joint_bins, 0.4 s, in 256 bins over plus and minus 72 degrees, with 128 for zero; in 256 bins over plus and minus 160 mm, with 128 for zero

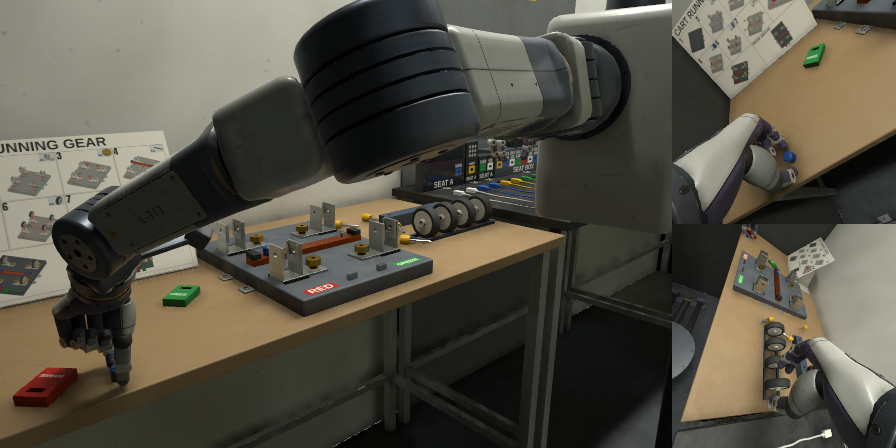R joints 89 101 -81 125 114 -64 -34, 369 -355 1001, 0 0 -100, 58 82 0, 40, tips 15 19 124, 24 74 126, 6 74 125, -10 40 66, -22 39 59. L joints 77 99 -101 90 112 -33 -32, 427 601 840, 0 0 -100, -99 15 0, 18, tips 15 -23 124, 15 -70 125, 6 -44 74, -10 -41 66, -22 -39 60. Torso joints 656. Base. Camera -167 830 1164, 66 -70 -25, -73 -68 -2

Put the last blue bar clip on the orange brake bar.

128 128 128 128 128 128 128 107 128 128 128 128 128 128 128 128 128 128 128 128 128 128 128 128 128 127 128 129 129 127 47 128 126 128 128 130 128 128 128 128 128 128 128 128 128 128 128 128 128 128
